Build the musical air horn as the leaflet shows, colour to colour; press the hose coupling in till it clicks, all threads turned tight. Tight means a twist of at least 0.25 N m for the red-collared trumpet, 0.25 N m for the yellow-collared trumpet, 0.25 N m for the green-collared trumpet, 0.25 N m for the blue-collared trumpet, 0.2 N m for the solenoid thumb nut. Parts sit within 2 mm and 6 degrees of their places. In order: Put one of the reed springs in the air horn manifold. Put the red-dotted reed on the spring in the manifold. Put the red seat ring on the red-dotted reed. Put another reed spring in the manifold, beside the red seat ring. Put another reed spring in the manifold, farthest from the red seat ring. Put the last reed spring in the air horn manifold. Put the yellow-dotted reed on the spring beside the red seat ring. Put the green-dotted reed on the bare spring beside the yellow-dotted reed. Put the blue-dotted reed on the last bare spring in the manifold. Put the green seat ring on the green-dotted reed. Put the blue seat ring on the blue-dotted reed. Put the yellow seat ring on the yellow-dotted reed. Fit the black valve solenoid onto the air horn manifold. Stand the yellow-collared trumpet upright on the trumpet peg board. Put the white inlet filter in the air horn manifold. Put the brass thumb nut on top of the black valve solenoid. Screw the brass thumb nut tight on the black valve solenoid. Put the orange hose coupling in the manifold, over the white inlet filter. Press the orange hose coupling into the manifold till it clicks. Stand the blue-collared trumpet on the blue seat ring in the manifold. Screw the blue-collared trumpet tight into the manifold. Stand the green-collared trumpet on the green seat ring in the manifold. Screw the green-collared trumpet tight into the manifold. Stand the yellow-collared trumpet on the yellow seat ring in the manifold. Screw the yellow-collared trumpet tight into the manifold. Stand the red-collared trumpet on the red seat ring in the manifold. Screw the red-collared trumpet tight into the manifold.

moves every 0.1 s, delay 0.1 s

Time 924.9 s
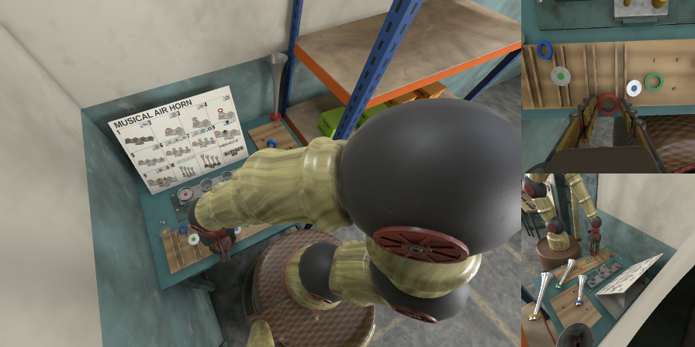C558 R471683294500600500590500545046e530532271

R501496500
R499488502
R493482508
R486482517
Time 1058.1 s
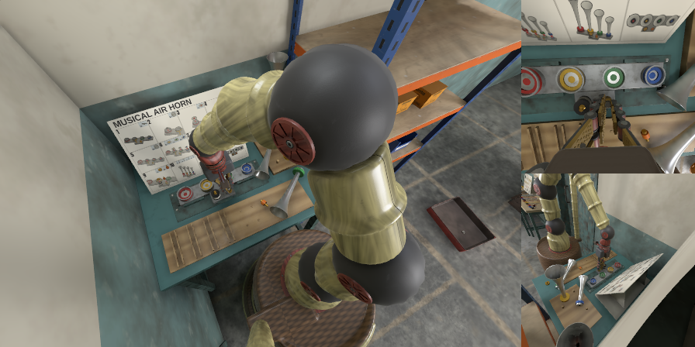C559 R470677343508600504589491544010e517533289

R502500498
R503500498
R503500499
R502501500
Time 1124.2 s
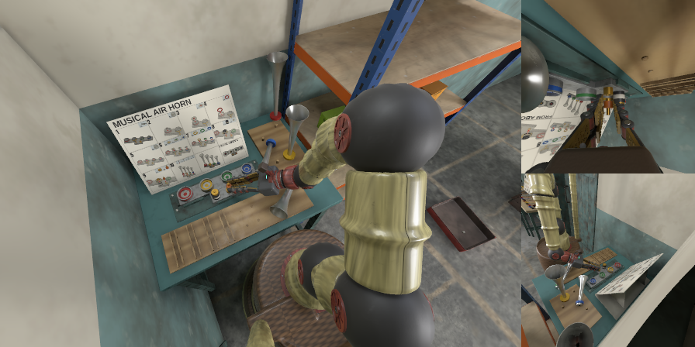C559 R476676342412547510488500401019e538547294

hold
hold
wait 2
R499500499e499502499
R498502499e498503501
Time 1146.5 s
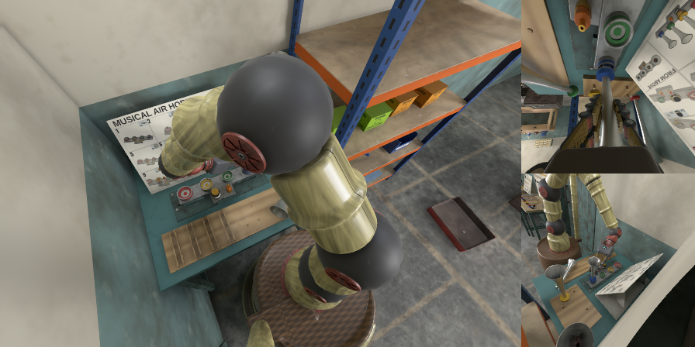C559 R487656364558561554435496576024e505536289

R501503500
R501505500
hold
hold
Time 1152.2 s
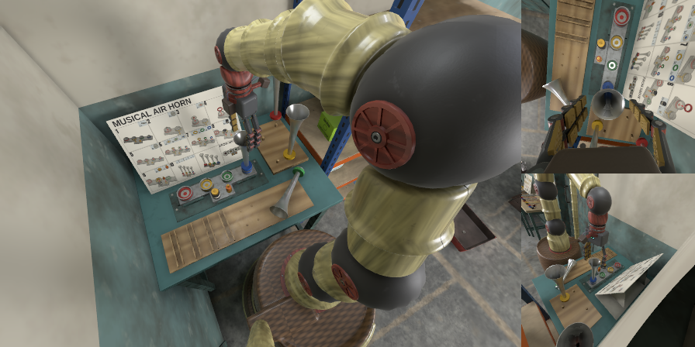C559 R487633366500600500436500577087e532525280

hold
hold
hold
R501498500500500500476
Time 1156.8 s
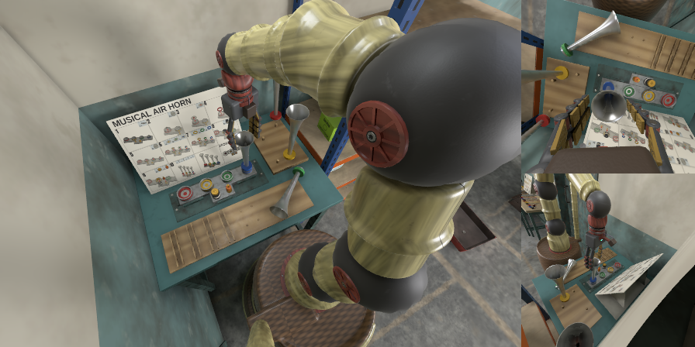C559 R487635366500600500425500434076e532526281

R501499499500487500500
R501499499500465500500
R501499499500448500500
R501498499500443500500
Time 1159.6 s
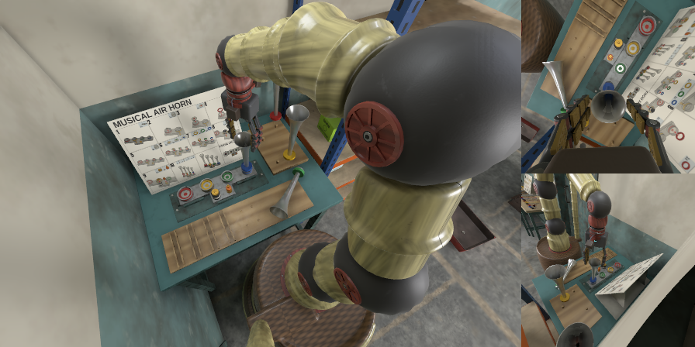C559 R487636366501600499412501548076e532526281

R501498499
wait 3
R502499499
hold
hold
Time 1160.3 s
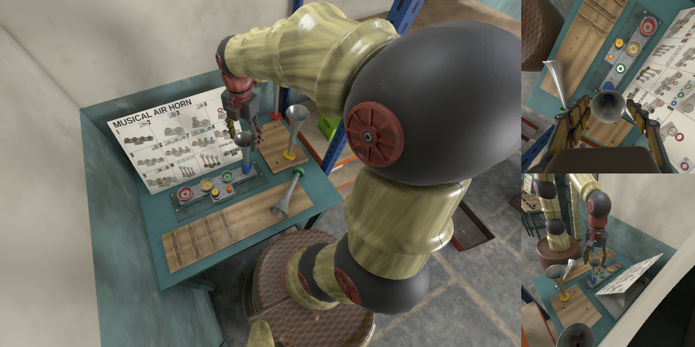C559 R487636366501600499412501548076e532526281

R501498499
R501498499500500501487
hold
hold
hold
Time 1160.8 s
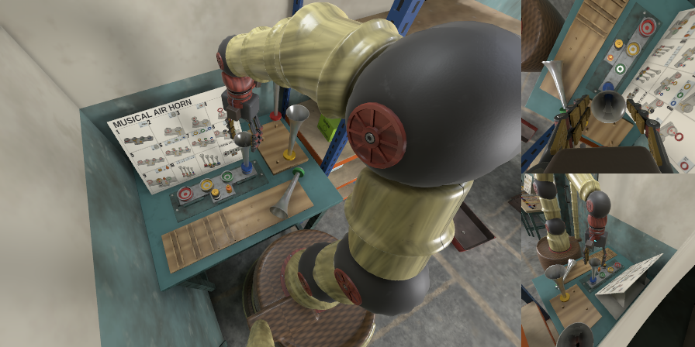C559 R487636366500600499412500548075e532526281

hold
hold
R502499499500504500500
R502499499500523500500
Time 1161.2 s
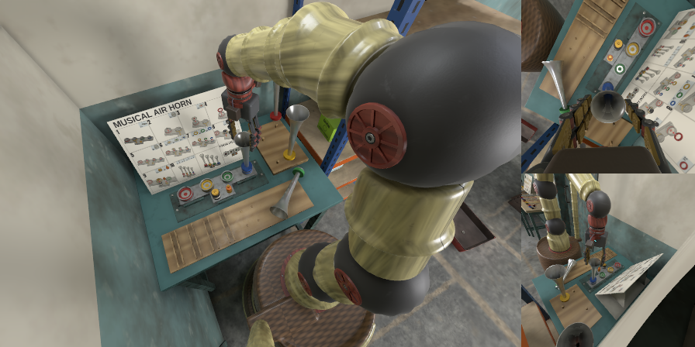C559 R487636366500600500413500549066e532526281

R502499499500545500500
R502499499500556500500
R502499499500558500500
R502499499500558500500
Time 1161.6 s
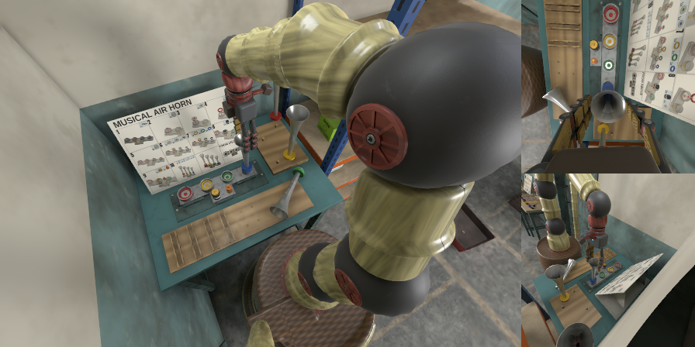C559 R487636366500600500458500591066e532526280

R503499499500558500500
R503499499500559500500
R502499498500559501500
R502499498499558501500
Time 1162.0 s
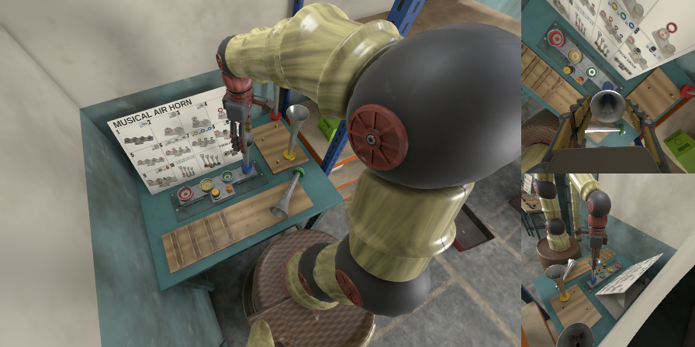C559 R487636366500600500540500592066e532526280

R502499498499558501500
R502499499499559500500
R502499499499559500500
R502499499499558500500
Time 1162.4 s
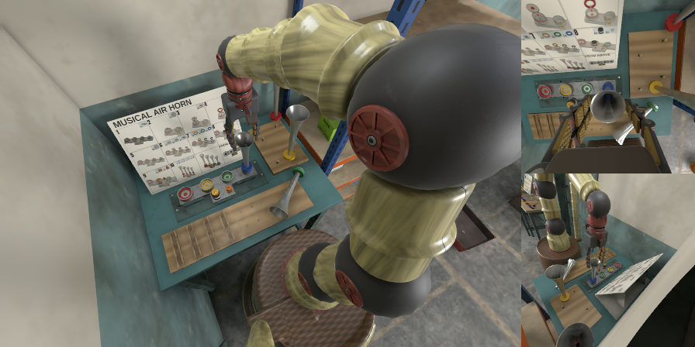C559 R487636366500600500595500531066e532526280

R502499499500558501500
R502499499500559501500
R502499499500559501500
R502499499500558501500
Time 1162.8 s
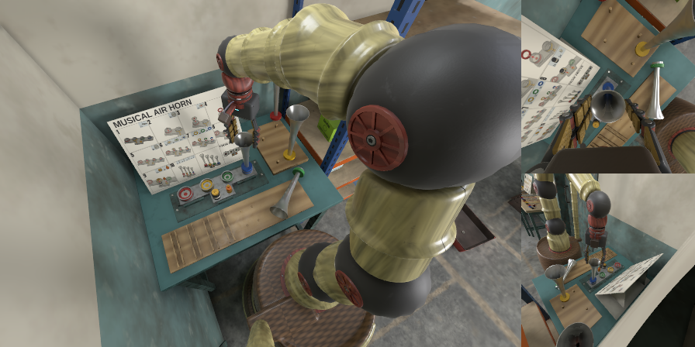C559 R488636366500600500587500450066e532526280

R502499499500558501500
R502499499500559500500
R502499499500559500500
R502499499500558500500
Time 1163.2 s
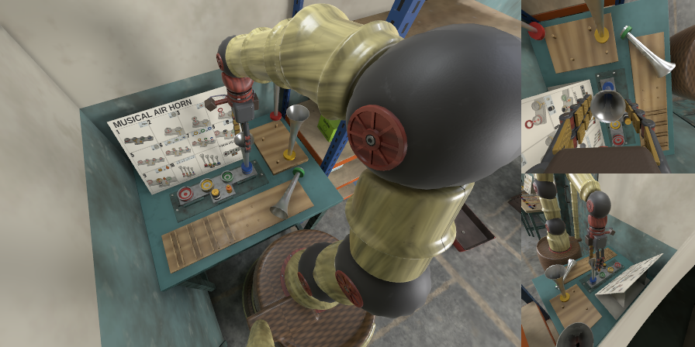C559 R487636366500600500520500402066e532526280

R502499499500558500500
R502499499500559500500
R502499499500555500500
R502499499500535500500
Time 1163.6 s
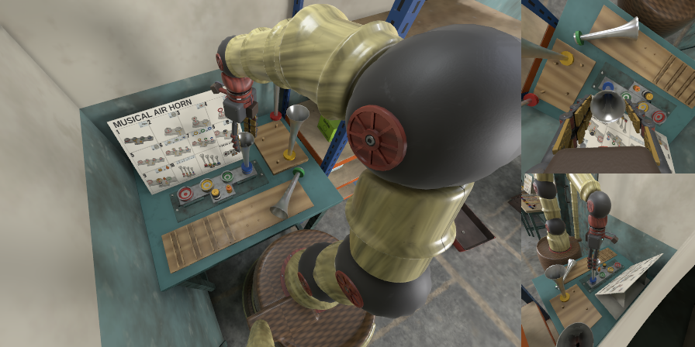C559 R487636366500600500441500419066e532526280

hold
R502499499500502500500
hold
R502499499500500500510
hold
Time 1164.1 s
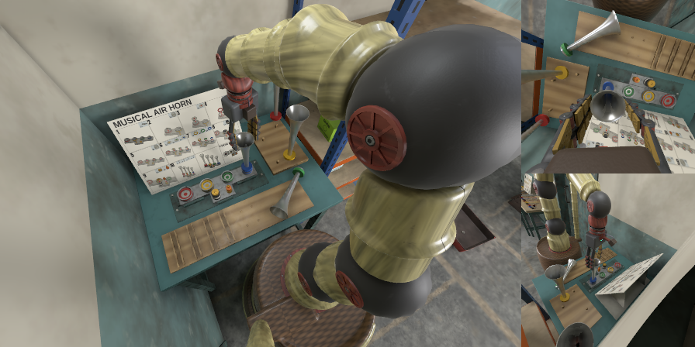C559 R487636366500600500426500433066e532526280

hold
R502499499
hold
hold
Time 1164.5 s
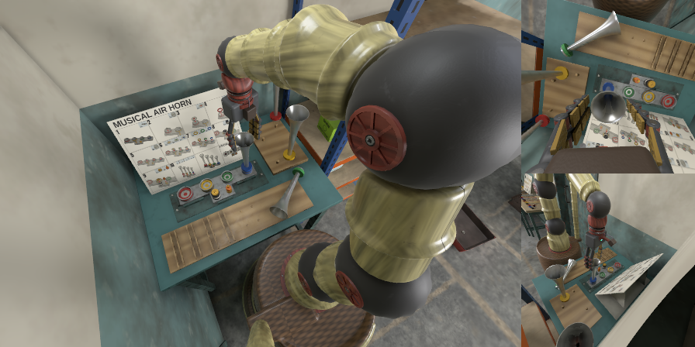C559 R487637366500600500426500433076e532526281

R501499500500497500500
R501498499500477500500
R501498499500455500500
R501498499500444500500
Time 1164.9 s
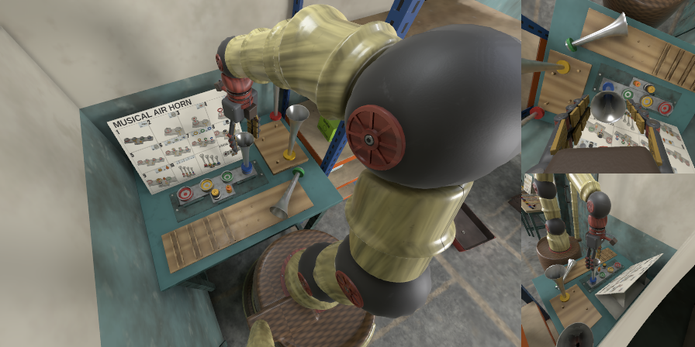C559 R487637366501600500442500419076e532526281

R502499500500442500500
R502499500500442500500
R502498500500442500500
R501498499500442500500
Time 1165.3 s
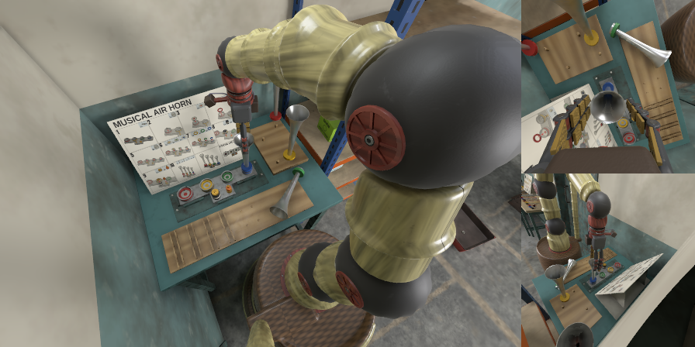C559 R487637366500600500522500402076e532527281

R501498499500443500500
R501499499500443500500
R502499500500442500500
R502499500500442500500
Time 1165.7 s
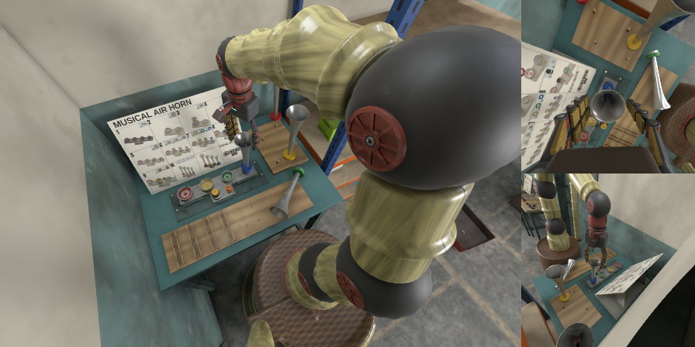C559 R487637366500600500587500451076e532527280

R502498499500442500500
R501498499500442500500
R501498499500442500500
R501499500500442500500
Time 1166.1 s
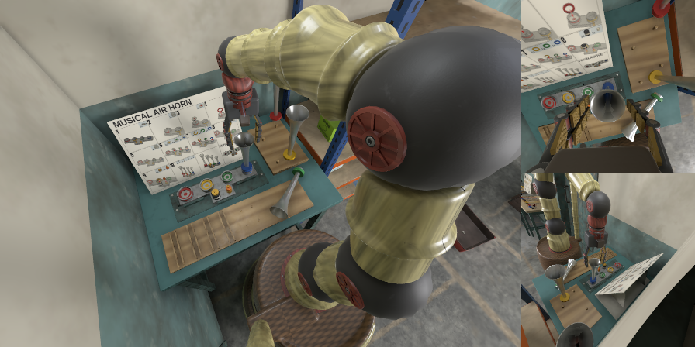C559 R487637366500600500595500532076e532527280

R502499500500442500500
R502499500500443500500
R501499499501443500500
R501499499501442500500
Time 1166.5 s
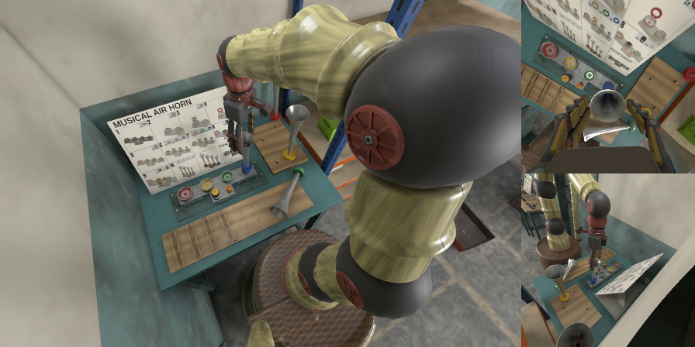C559 R487637366500600499540501592076e532527281

R501498499500442500500
R501498500500442500500
R501499500500442500500
R502499499500442500500
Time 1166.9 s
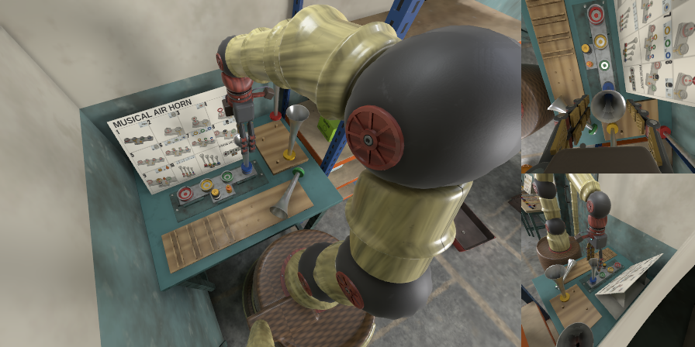C559 R487637366500600500467500595076e532527281

R502498499500446500500
R502498499501466500500
R501499499501487500500
R501499499
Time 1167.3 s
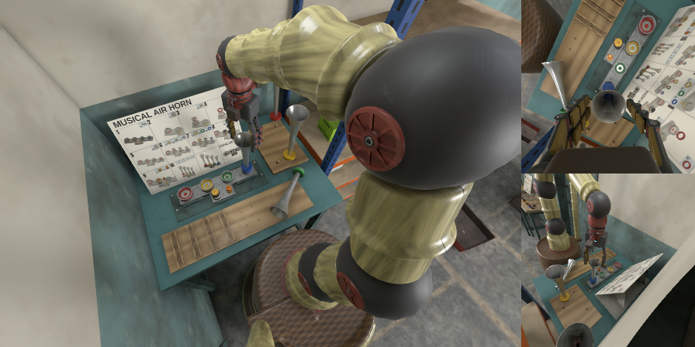C559 R487637366500600500413500549076e532527280

hold
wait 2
R501498499500500500487
hold
hold
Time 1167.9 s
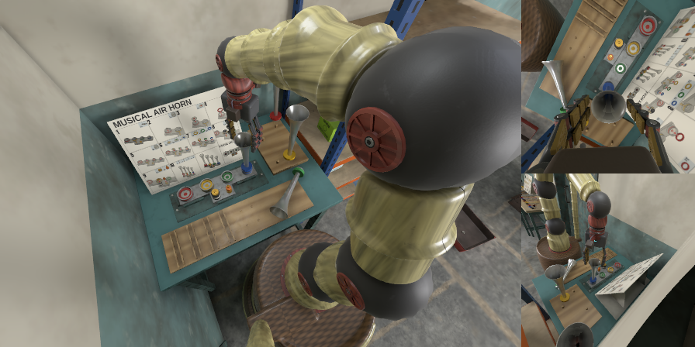C559 R487637366501600500413500549076e532527280

hold
hold
hold
R502499499500513501500
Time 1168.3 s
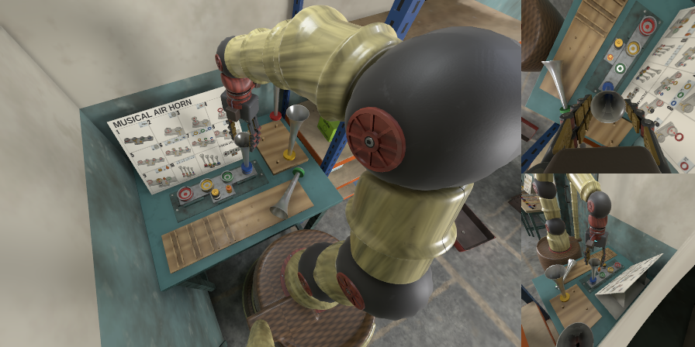C559 R487637366501600500413500549065e532527280

R502499499500535501500
R502499499500552500500
R502499499499558500500
R502499499499558501500
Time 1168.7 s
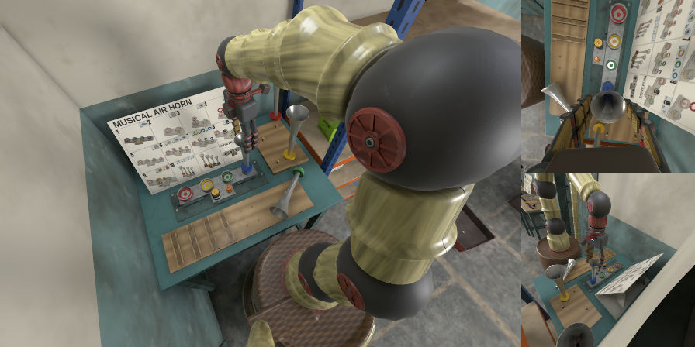C559 R487637366500600500449500586065e532527280

R503499499500558501500
R503499499500559500500
R502499499499559500500
R502499499499558500500
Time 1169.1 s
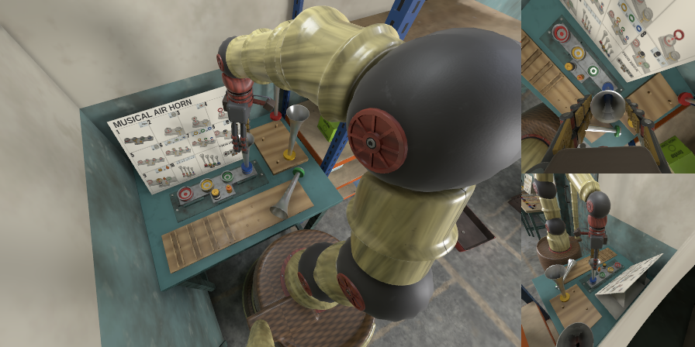C559 R487637366500600500531500595065e532527280

R502499499499558500500
R502499499500558500500
R502499499500558501500
R502499498500558501500
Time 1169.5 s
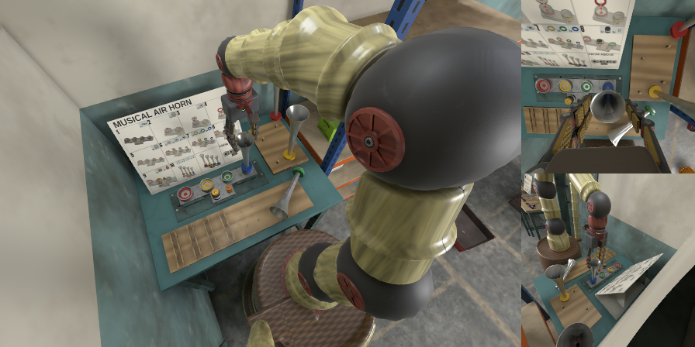C559 R487637366500600500591500541065e532527280

R502499498499559501500
R502499499499559501500
R502499499500558500500
R502498499500558500500
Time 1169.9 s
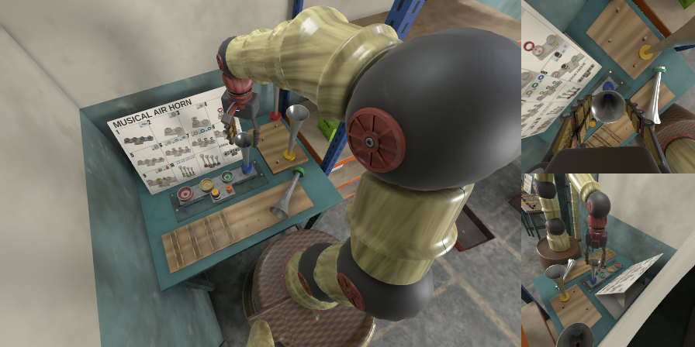C559 R487637366500600500591500459065e532527280

R502498499500558501500
R502498499500558501500
R502498499500558500500
R502498499500558500500
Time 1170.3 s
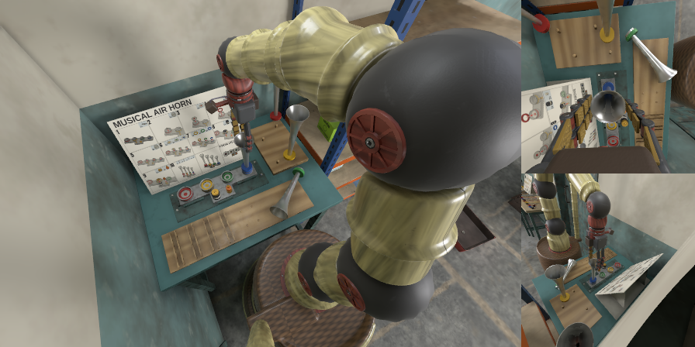C559 R487637366500600500530500405065e532527280

R502498499500558501500
R502498499500558501500
R502498499500558500500
R501498499500545500500
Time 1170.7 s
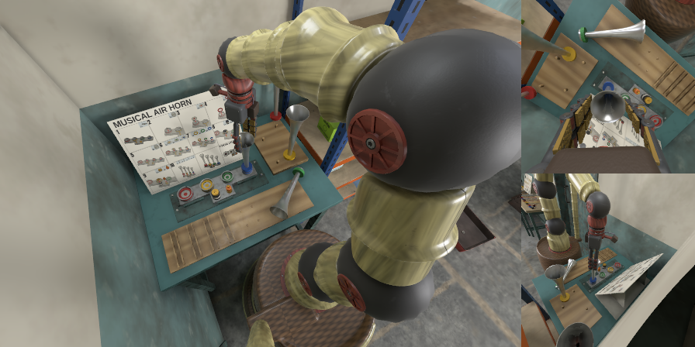C559 R488637366500600500449500414065e532527280

R501498499500523500500
hold
hold
Re497497506
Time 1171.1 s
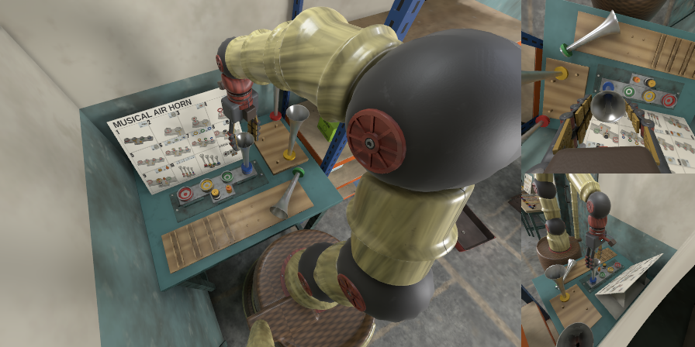C559 R487637366500600500425500434065e532527280

hold
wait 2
R502498499500500500511
hold
hold
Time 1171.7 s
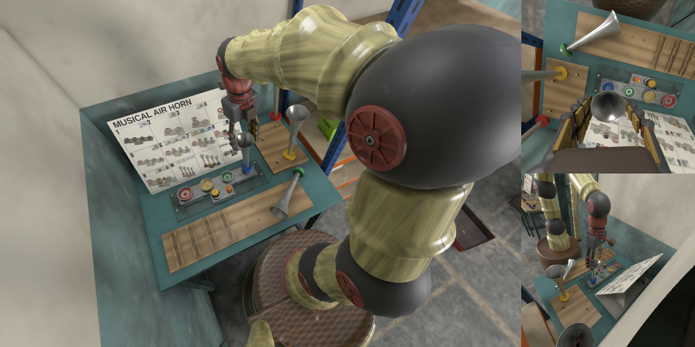C559 R487637366500600500425500434065e532526280

hold
R501499500
hold
R501499500500488500500
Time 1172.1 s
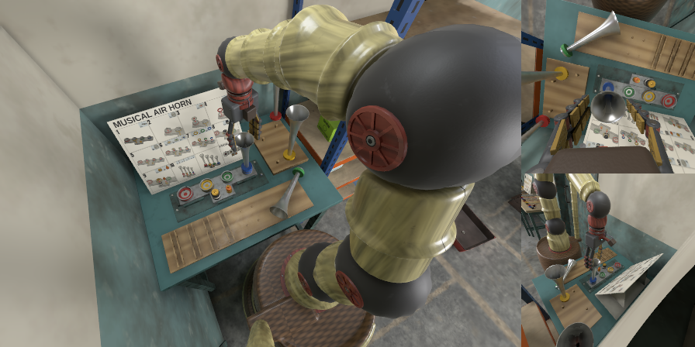C559 R487637366500600500425501434076e532526281

R501498499500465500500
R502498499500448500500
R502498499500443500500
R501499500500442500500
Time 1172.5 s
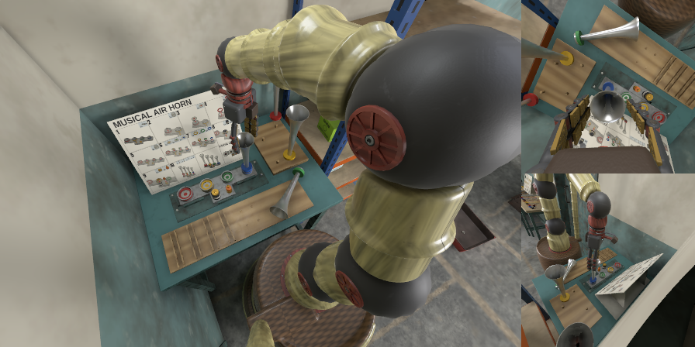C559 R487637366500600500459500409076e532526281

R501499500500442500500
R501499500500442500500
R502498499500442500500
R502498499500442500500
